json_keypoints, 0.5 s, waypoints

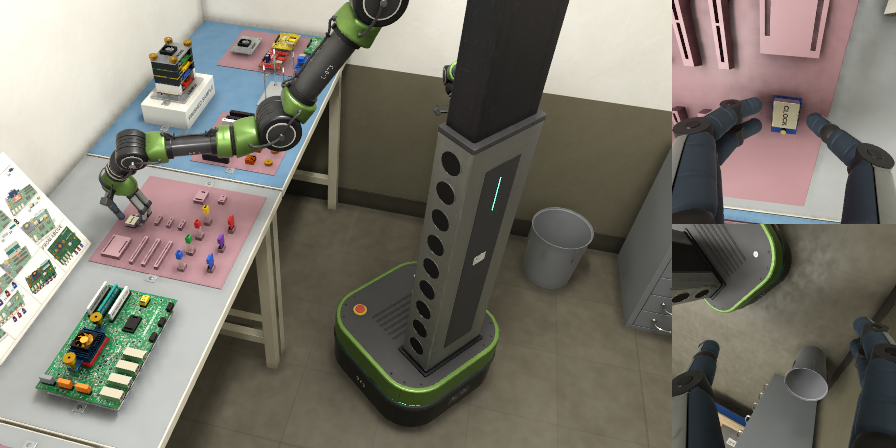R 293 -377 680, -26 18 -95, 83 -46 -31, 126, tips 0 -75 146, 12 74 147, -12 74 147. L 368 755 883, -6 -5 -100, 78 62 -7, 43, tips 0 31 145, 12 -29 146, -12 -29 146. Base. Camera -869 1043 2000, 57 -44 -70, -60 -80 2
{"right": {"points": [323.8, -399.1, 794.4, 232.5, -343.4, 703.3, 353.6, -411.1, 657.6], "thumb": [0.0, -74.9, 145.6], "index": [11.5, 73.7, 146.7], "middle": [-11.5, 73.7, 146.7]}, "left": {"points": [374.7, 760.8, 1002.5, 392.5, 774.5, 880.5, 343.3, 735.7, 885.2], "thumb": [0.0, 31.0, 145.0], "index": [11.5, -28.9, 146.3], "middle": [-11.5, -29.1, 146.2]}, "base": [0.0, 0.0, 0.000]}

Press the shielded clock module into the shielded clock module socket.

{"right": {"points": [323.8, -399.1, 794.3, 232.5, -343.4, 703.2, 353.7, -411.1, 657.6], "index": [11.5, 73.6, 146.8], "middle": [-11.5, 73.6, 146.8]}, "left": {"points": [375.1, 760.9, 993.3, 387.2, 770.3, 871.8, 349.3, 740.4, 875.4], "thumb": [0.0, 23.3, 145.0], "index": [11.5, -21.4, 146.2], "middle": [-11.5, -21.6, 146.2]}, "base": [0.0, 0.1, 0.000]}
